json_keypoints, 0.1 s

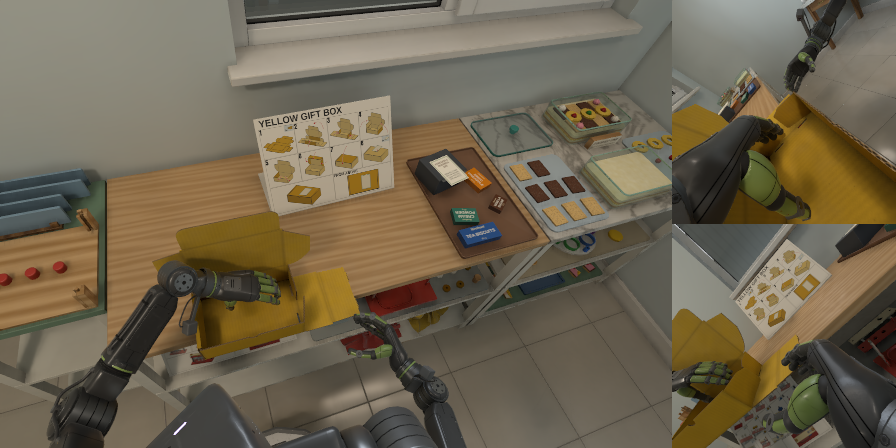R 317 -300 30, 49 87 -9, 87 -49 2, 73, tips 15 3 124, 21 91 125, 5 91 125, -13 91 121, -28 93 108. L 457 -72 63, 7 -21 -98, 20 96 -19, 96, tips 16 12 123, 21 -105 124, 4 -105 125, -12 -107 122, -28 -104 102. Base. Camera 41 -79 980, 53 -24 -82, -32 -95 7
{"right": {"points": [258.4, -403.8, 40.7, 276.5, -276.9, 29.0, 357.6, -322.4, 30.5], "thumb": [15.3, 2.7, 124.4], "index": [20.8, 90.6, 125.3], "middle": [4.6, 90.7, 124.8], "ring": [-12.8, 91.5, 121.2], "little": [-27.6, 92.7, 108.0]}, "left": {"points": [448.9, -47.2, 180.1, 468.7, -16.3, 52.0, 445.6, -127.9, 74.0], "thumb": [15.5, 11.6, 122.8], "index": [20.5, -105.4, 123.7], "middle": [4.1, -105.3, 125.1], "ring": [-12.3, -106.7, 121.7], "little": [-28.5, -104.3, 101.8]}, "base": [0.0, 0.0, 0.000]}

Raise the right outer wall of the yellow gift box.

{"right": {"points": [246.2, -376.3, 5.3, 271.2, -250.2, 0.2, 349.6, -299.9, 1.2], "thumb": [15.5, 2.7, 124.7], "index": [21.4, 90.6, 124.8], "middle": [4.1, 91.2, 125.4], "ring": [-12.7, 91.6, 121.2], "little": [-27.7, 91.7, 108.0]}, "left": {"points": [443.8, -70.6, 195.2, 459.1, -56.7, 63.5, 432.5, -163.4, 100.2], "thumb": [15.5, 12.0, 122.6], "middle": [4.3, -105.9, 124.8], "ring": [-12.3, -107.1, 122.0], "little": [-28.8, -104.3, 101.8]}}
